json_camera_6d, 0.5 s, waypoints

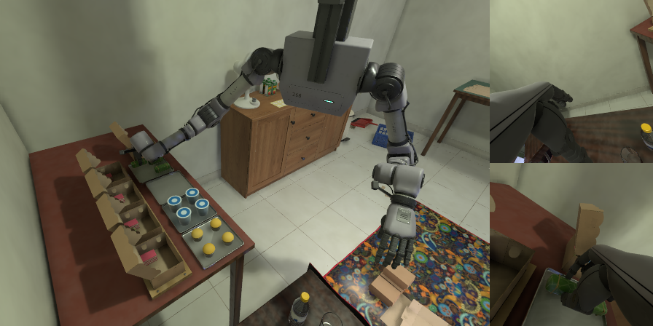R -516 -11 1217, -14 73 67, -46 -65 61, 11, tips 15 28 124, 22 65 125, 5 43 69, -11 40 61, -27 38 56. L 408 253 745, -12 88 45, 41 -37 83, 96, tips 15 12 123, 26 -105 124, 5 -106 125, -16 -106 122, -40 -102 103. Base. Camera 1583, 5 -80 -59
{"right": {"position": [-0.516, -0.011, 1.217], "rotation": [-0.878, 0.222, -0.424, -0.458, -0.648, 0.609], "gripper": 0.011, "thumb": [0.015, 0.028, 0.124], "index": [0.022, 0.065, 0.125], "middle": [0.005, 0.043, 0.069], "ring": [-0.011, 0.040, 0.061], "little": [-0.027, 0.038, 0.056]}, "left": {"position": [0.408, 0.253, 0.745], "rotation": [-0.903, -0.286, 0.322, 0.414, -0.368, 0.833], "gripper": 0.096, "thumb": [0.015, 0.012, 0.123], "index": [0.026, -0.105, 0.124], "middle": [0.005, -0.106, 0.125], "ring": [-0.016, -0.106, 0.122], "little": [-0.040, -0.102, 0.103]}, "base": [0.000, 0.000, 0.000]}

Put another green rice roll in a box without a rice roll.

{"right": {"position": [-0.500, -0.039, 1.136], "rotation": [-0.513, 0.463, -0.723, -0.840, -0.443, 0.313], "gripper": 0.000, "thumb": [0.016, 0.032, 0.123], "index": [0.022, 0.062, 0.124], "middle": [0.005, 0.043, 0.069], "ring": [-0.011, 0.041, 0.061], "little": [-0.027, 0.039, 0.055]}, "left": {"position": [0.408, 0.252, 0.746], "rotation": [-0.903, -0.287, 0.321, 0.414, -0.375, 0.829], "gripper": 0.096, "thumb": [0.015, 0.012, 0.123], "index": [0.026, -0.105, 0.124], "middle": [0.005, -0.106, 0.125], "ring": [-0.016, -0.106, 0.122], "little": [-0.040, -0.102, 0.103]}, "base": [0.000, 0.000, 0.000]}
